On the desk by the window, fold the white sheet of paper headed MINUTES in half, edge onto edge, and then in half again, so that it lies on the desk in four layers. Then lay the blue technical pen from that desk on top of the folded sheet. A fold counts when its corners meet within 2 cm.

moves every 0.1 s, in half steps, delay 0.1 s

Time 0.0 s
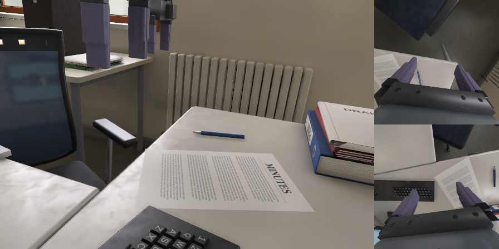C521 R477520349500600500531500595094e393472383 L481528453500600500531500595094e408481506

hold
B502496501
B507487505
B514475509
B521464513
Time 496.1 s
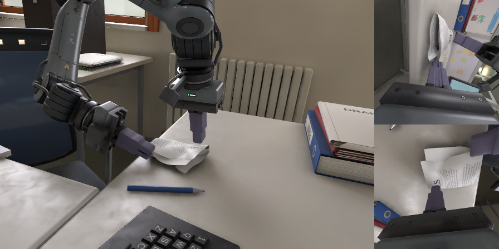C521 R510564389514597518409506540000e437473342 L485570378589534471532406489002e427493452

R474498515
R480500512502500501500
R488500505
hold
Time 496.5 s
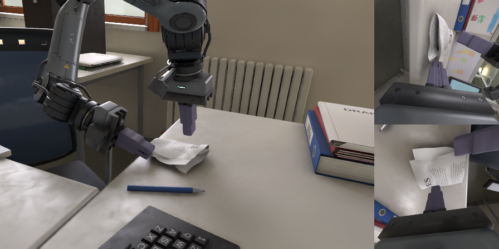C521 R505563392513597519408504539000e434476340 L485570378589534471532406489002e427492452

R502500501
hold
hold
R500506500
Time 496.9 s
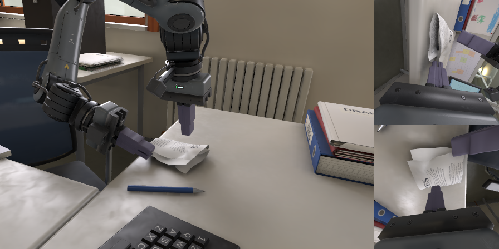C521 R504563392512597519408504540000e434476340 L485570378589534471532406489002e427492451

R500512500499500502500
R501520503
R503524504
R502528501497500501500
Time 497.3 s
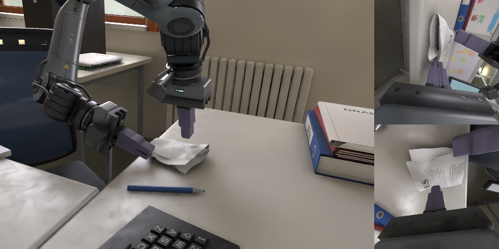C521 R504565392512598519408503540000e434476342 L485570378589534471532406489002e427492451

R500530500496500503500
R501528503496500503500
R501524503
R500520500497500501500
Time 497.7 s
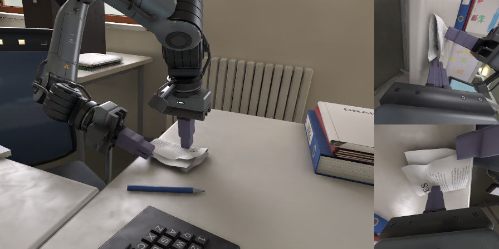C521 R505572393510598516408503540000e436475347 L485570378589534471532406489002e427492451

R499516497
R500508500497500501500
R500506500
hold
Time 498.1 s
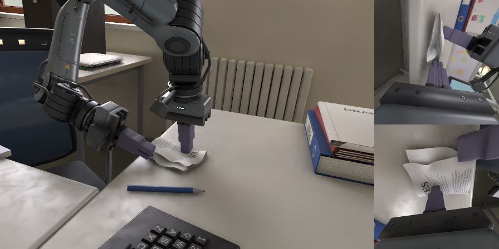C521 R505574393509598515408503539000e437474350 L486570378589534470533406489002e427492452

hold
R500494500501500498500
R499482497504500497500
R498470495504500497500
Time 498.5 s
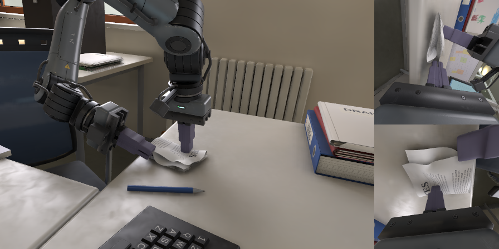C521 R505574393509599515408503539000e437474350 L486570378589534471532406489002e427492452

R496460491504502497510
R497454485505508496507
R494456474504514497509e479510446
R490462463504524497500e476510448
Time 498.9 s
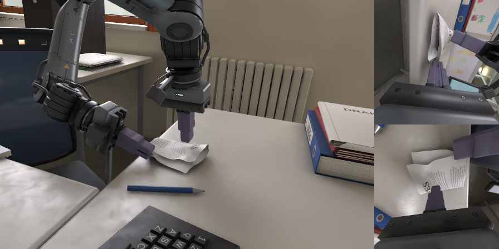C521 R504565391512598517409504542000e433476340 L485570378589534471532406489002e427493452

R492470457504532497509e468514451
R491484454504534497500e464518458
R491494454504534497504
R488498455504534497500
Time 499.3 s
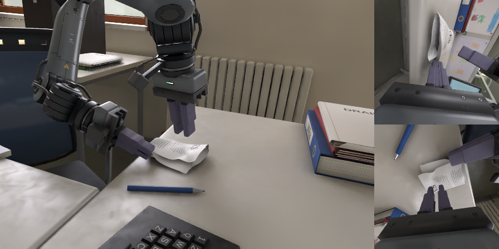C521 R502559382518597516421504561014e427479330 L485570378589534471533406489002e427492451

R486500454504536497504
R487500452504538497500
R487500452505540496503
R489500453505540496500
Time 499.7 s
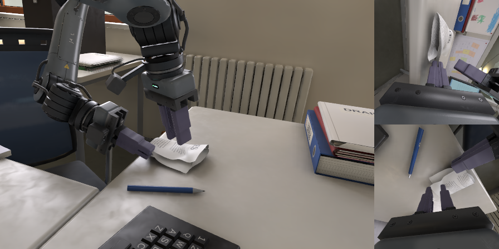C521 R499559372524596513440504580022e418483322 L485570378589534471532406489002e427492452

R488502455505540496503
R489506458505540496500
R490514460504540497500
R491520461504536497500
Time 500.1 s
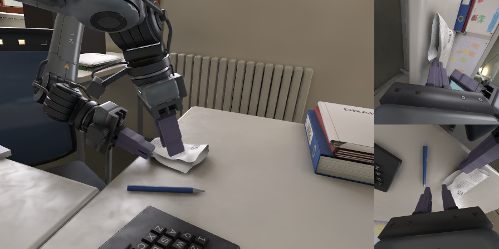C521 R497559361530595508468502595028e408486317 L485570378589534471532406489002e427492452

R493524467502534496500
R495522475502528496500
R495518484501520498503
R498510492
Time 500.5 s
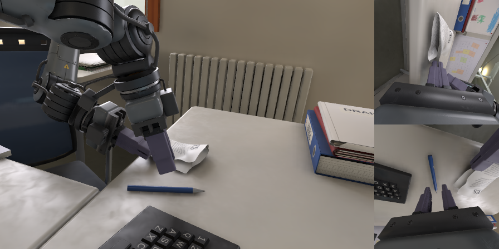C521 R495564354534594502493500600028e402488316 L485570378589534471532406489002e427492452

R499502497
hold
hold
hold
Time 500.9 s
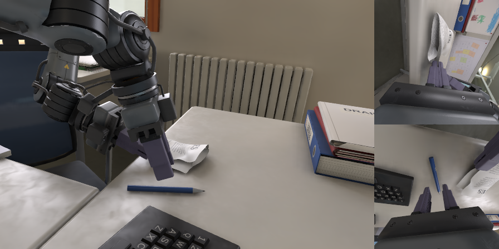C521 R495565353534594501497500600031e401488316 L485570378589534471532406489002e427492452

hold
R503508499501502498500
R503518499
R502530501
R504536502499500497500
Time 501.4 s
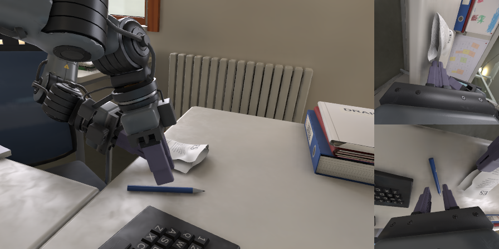C521 R495568353534594501498500600031e401488316 L485570378589534471532406489002e427492451

R502532501
R500522500
R500510500
hold
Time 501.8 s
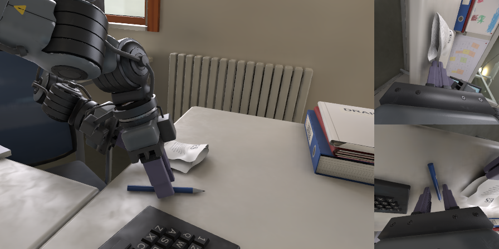C521 R495574353535594500498500600031e402488317 L485570378589534471532406489002e427492451

R499500502
R499500502500500500476
hold
hold
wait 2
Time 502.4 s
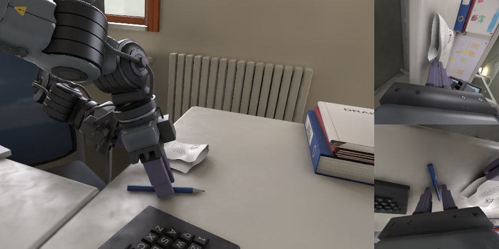C521 R495574353535594500498500600019e402488317 L485570378589534471532406489002e427492451

hold
hold
R500500500500500500497
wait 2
R500490500
R500478500500502500500
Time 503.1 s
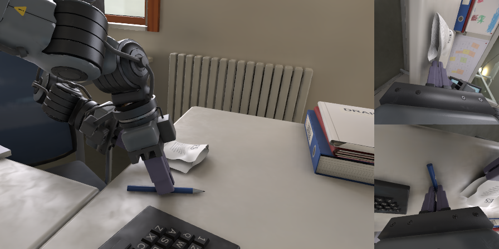C521 R495574353535594500498500600009e402488317 L485570378589534471532406489002e427492452

R502468501500504500500
R502464505500506500500
R502462517501512503500e504502509
R500464530501518507500
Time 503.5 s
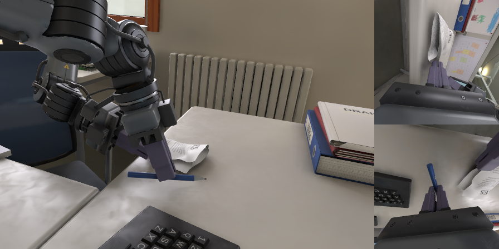C521 R495567354535594499502500600009e401489317 L485570378589534471532406489002e427492452

R503468540500524509500
R502478547501528510500
R502488551502528508500
R503498549502526505500
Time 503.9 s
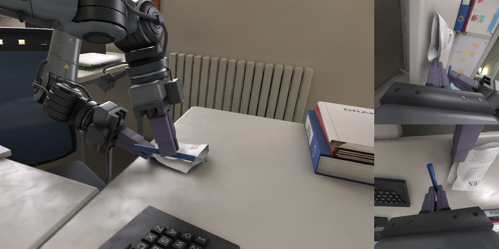C521 R496560363528596494521500598009e404491326 L485570378589534471532406489002e427492451

R505502550500524504500
R505502550500522504500
R504504543502518505500
R503508533503512504500
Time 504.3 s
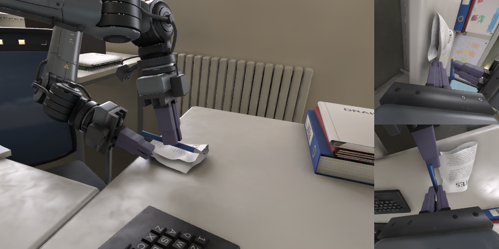C521 R497561374523597490538500593009e407492336 L485570378589534471532406489002e427492451

R502516522501508503500
R501520514
R502512505
R500504500
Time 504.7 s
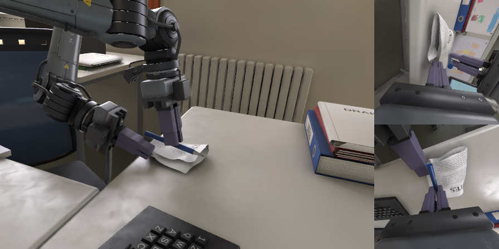C521 R497564379521597490542501591009e410492341 L485570378589534471532406489002e427492451

hold
hold
R500504500
R502510501
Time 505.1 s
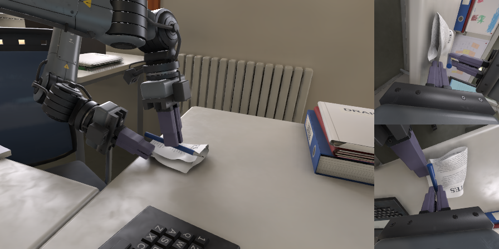C521 R497564379521597490542500591009e411492341 L485570378589534471532406489002e427492451

R503516499
R503518499
R501516498
R500512500
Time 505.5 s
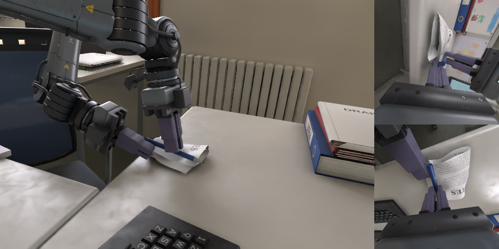C521 R498568378521597490542500591009e412491341 L485570378589534471532406489002e427492451

hold
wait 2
L500500500500500500514
hold
hold
